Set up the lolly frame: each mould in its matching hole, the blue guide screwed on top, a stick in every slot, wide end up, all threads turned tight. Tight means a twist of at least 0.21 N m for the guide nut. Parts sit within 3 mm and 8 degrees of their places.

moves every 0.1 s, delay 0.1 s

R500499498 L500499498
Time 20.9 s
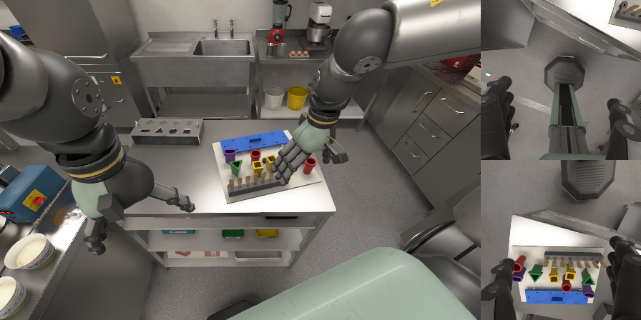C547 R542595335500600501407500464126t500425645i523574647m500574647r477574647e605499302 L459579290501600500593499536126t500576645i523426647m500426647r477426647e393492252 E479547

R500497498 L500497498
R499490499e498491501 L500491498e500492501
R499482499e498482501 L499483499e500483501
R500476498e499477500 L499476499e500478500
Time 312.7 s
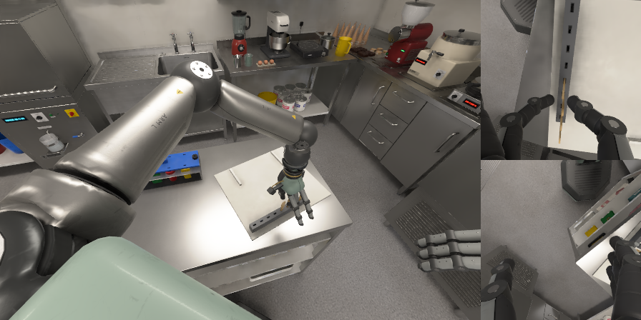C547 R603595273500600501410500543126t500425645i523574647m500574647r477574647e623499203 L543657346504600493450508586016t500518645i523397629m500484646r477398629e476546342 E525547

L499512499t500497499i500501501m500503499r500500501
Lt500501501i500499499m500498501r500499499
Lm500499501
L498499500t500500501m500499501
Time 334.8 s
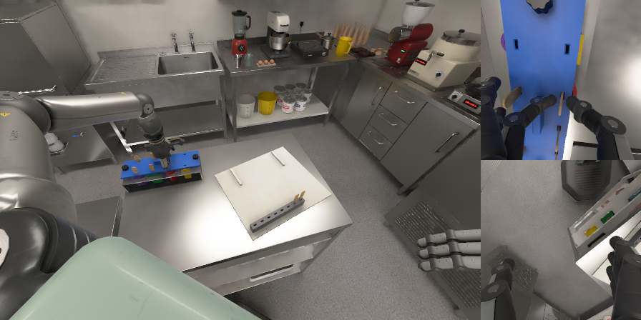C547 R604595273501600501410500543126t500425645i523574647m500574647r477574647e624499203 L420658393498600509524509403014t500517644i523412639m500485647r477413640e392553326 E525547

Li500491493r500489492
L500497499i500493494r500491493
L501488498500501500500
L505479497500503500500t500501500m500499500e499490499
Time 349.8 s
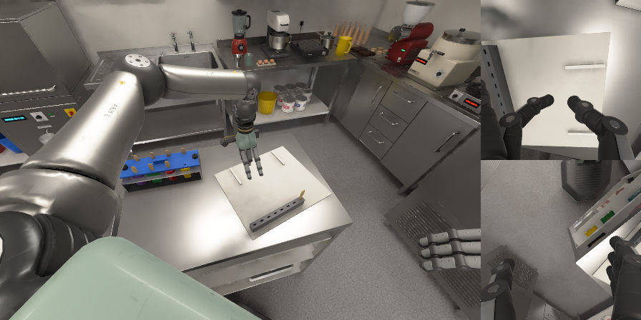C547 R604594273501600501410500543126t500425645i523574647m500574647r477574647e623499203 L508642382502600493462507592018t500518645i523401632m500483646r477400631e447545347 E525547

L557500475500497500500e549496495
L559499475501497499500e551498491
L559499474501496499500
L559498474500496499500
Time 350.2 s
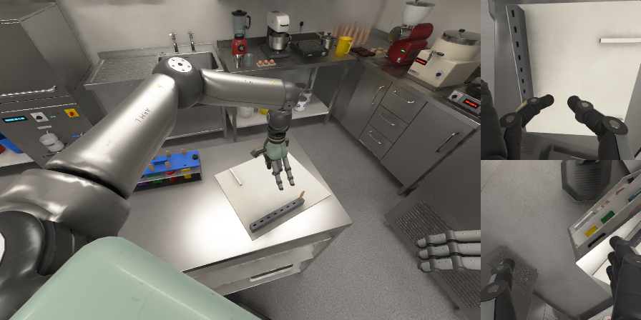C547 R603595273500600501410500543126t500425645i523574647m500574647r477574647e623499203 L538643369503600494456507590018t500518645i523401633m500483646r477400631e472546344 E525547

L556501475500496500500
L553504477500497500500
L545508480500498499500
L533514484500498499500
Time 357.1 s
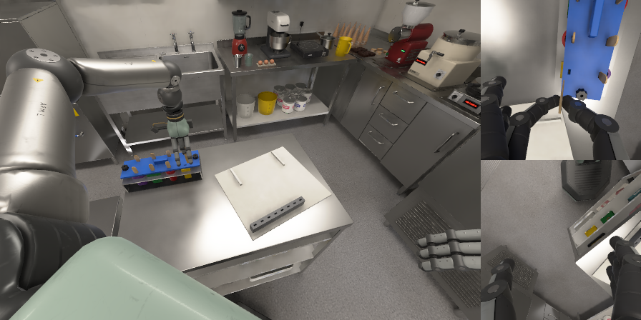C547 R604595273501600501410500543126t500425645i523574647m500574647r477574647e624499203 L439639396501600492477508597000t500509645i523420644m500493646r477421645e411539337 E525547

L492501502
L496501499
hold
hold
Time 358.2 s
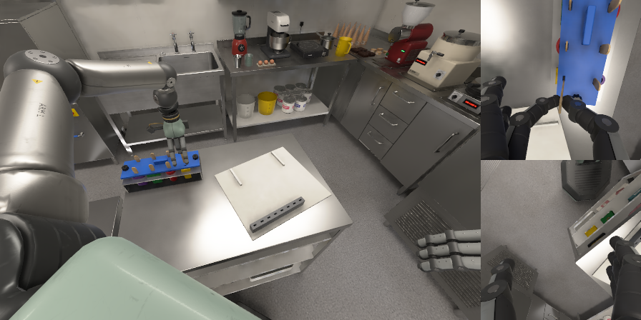C547 R604595273501600501410500543126t500425645i523574647m500574647r477574647e624499203 L438639396501600493478507597000t500509645i523420644m500493646r477421645e410540337 E525547

hold
L498503498499500500500
L498507498
L498508499499499500500
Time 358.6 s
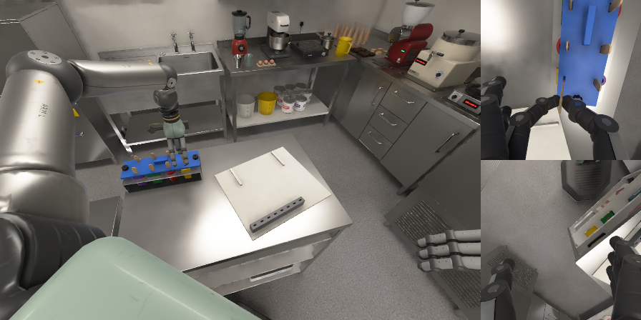C547 R604595273501600501410500543126t500425645i523574647m500574647r477574647e624499203 L437641396501600492478508597000t500509645i523420644m500493646r477421645e410540338 E525547

L499506499
L500505499
L500506499
L500511498e504512503
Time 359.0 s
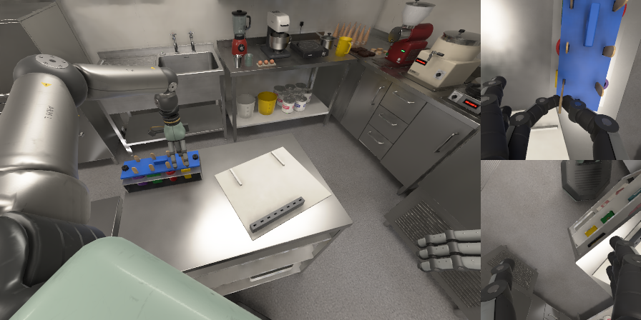C547 R604595273501600501410500543126t500425645i523574647m500574647r477574647e624499203 L437644396501600492477508597000t500509645i523420644m500493646r477421645e411542338 E525547

L500518498
L499523498
L500524499
L500520499e506515503
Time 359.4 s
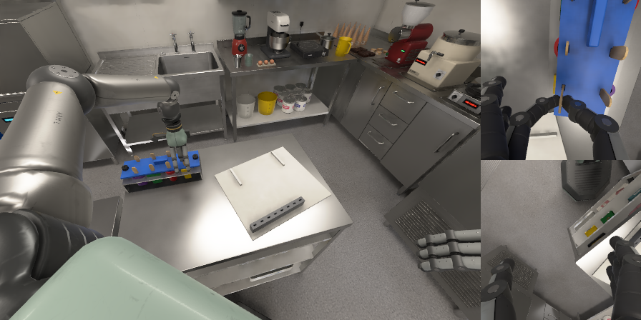C547 R604595273501600501410500543126t500425645i523574647m500574647r477574647e624499203 L437652396501600492477509597000t500509645i523420644m500493646r477421645e412547339 E525547

L500513499e503514503
L500506498
hold
hold
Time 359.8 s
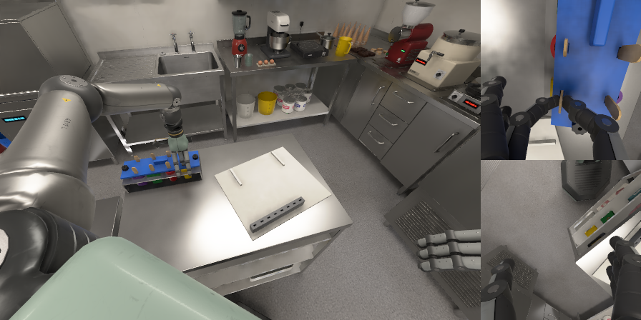C547 R604595273501600501410500543126t500425645i523574647m500574647r477574647e624499203 L437658396501600492477508597000t500509645i523420644m500493646r477421645e413552339 E525547

hold
Lt500493497m500509496
Lt500498499m500503499
Lt500501500m500499500
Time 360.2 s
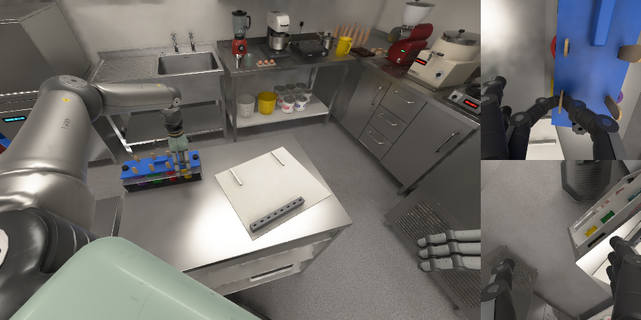C547 R604595273501600501410500543126t500425645i523574647m500574647r477574647e624499203 L437658396501600492477508597000t500509645i523420644m500493647r477421645e413552339 E525547

hold
Lt500501500
Lt500501500m500500499
Lt500503500m500497500
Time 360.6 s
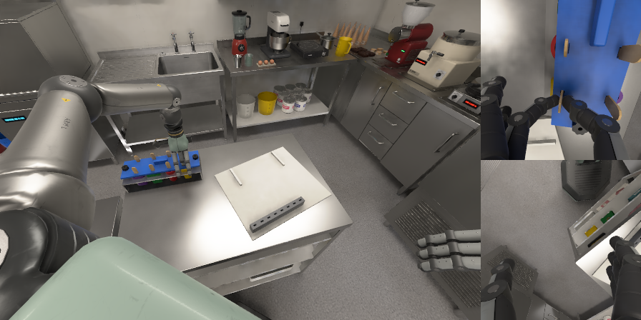C547 R604595273501600501410500543126t500425645i523574647m500574647r477574647e624499203 L437658396501600492477508597002t500511645i523420644m500491647r477421645e413552339 E525547

Lt500508500i500493496m500492500r500492496
Lt500507500i500487492m500493500r500486492
Lt500504500i500483489r500486492
Li500487491r500487491
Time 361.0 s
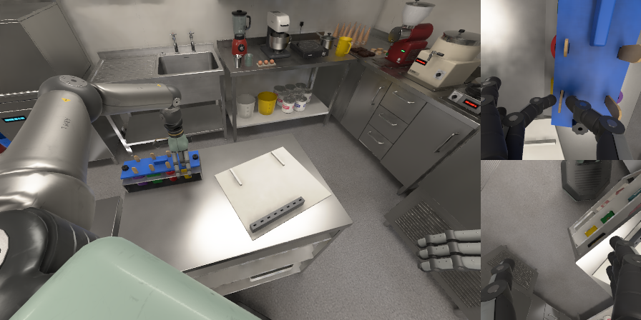C547 R604595273501600501410500543126t500425645i523574647m500574647r477574647e624499203 L437658396501600492477508597014t500517645i523409638m500485646r477410639e413552339 E525547

Li500490492r500489492
L500498499i500493495r500491493
L500493499r500494495
L500487499i500497498r500497497
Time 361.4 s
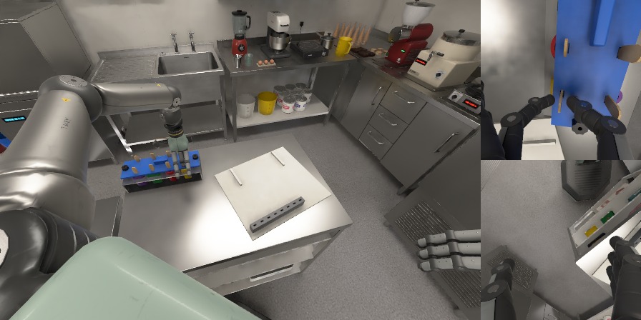C547 R604595273501600501410500543126t500425645i523574647m500574647r477574647e624499203 L437657396501600492477508597015t500517645i523400631m500484646r477400631e413552339 E525547

L500482498
L500478497r500498498
L503471495500501501500r500496497
L506466492500502500500t500502500m500498500
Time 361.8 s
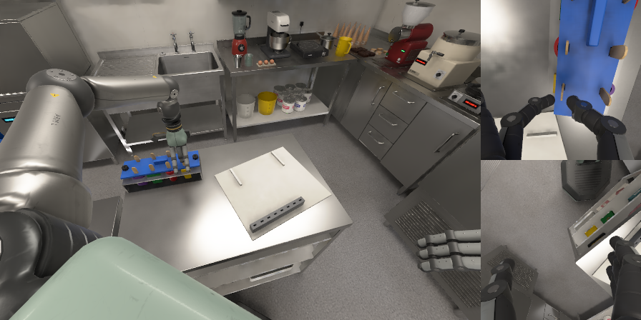C547 R604595273501600501410500543126t500425645i523574647m500574647r477574647e624499203 L437647396501600492477508597015t500517645i523397629m500484646r477400631e410547338 E525547

L515466483501504500500t500506500m500495500r500498498
L523470473502506500500t500509500m500492500
L531479464503508500500t500511500m500489500
L535489458503509500500t500512500m500488500
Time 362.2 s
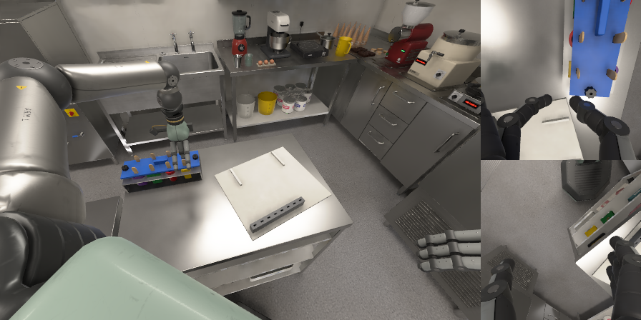C547 R604595273501600501410500543126t500425645i523574647m500574647r477574647e624499203 L445636388501600495484505599026t500523645i523397629m500479646r477397629e405542335 E525547

L536495458502509500500t500513500m500488500e498495498
L532498463502508500500t500512500m500488500
L527500470502506500500m500492500
L522501476501505500500
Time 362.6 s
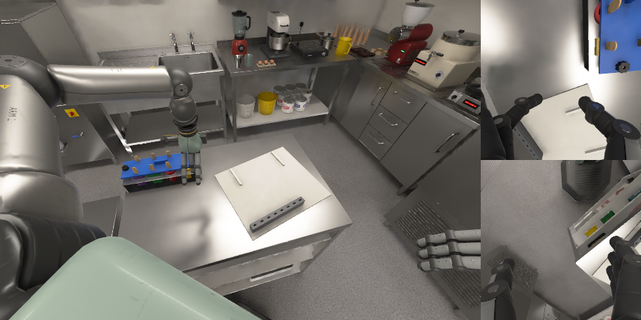C547 R604595273501600501410500543126t500425645i523574647m500574647r477574647e624499204 L460634371500600499497501600053t500536645i523397629m500465647r477397629e402540333 E525547

L514502483500504500500
L508502488
L503501494500501499500t500501500
hold
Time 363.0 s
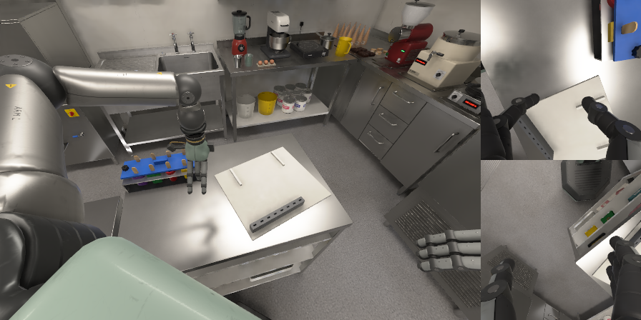C547 R604595273501600501410500543126t500425645i523574647m500574647r477574647e624499203 L465635365499600500501500600059t500539645i523397629m500462646r477397629e403541334 E525547

hold
hold
hold
hold
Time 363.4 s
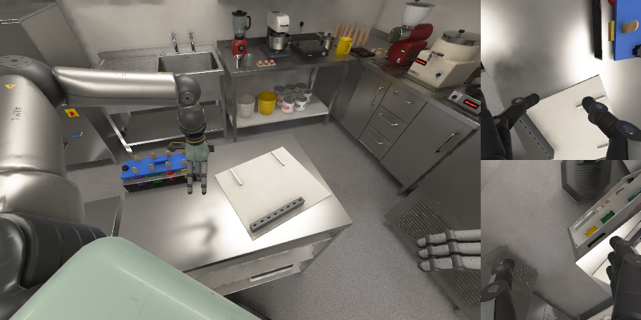C547 R604595273501600501410500543126t500425645i523574647m500574647r477574647e624499203 L465635365500600500501500600059t500539645i523397629m500462646r477397629e403541334 E525547

hold
L499499499
hold
hold
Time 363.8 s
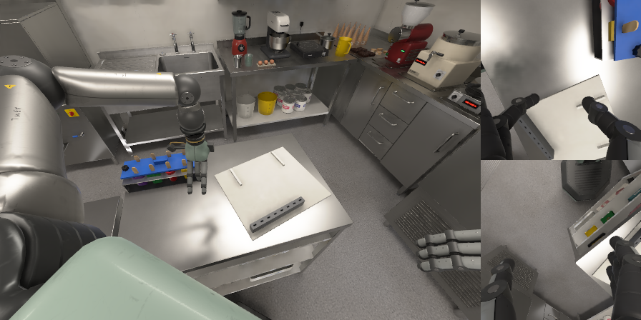C547 R604595273501600501410500543126t500425645i523574647m500574647r477574647e624499203 L465635365500600500501500600059t500539645i523397629m500462646r477397629e403541334 E525547

hold
hold
hold
hold
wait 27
done
